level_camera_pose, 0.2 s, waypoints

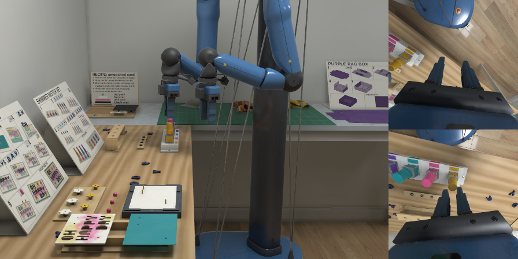R -97 386 1869, -4 100 -2, 37 0 -93, 19. L 52 377 1755, 0 100 0, 51 0 -86, 40. Base. Camera 536, 0 23 97, 100 -1 0
R476597717496600498537500407019 L513594689500600500551500414040 B500500500

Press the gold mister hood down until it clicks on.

R475593717488599494541500409040
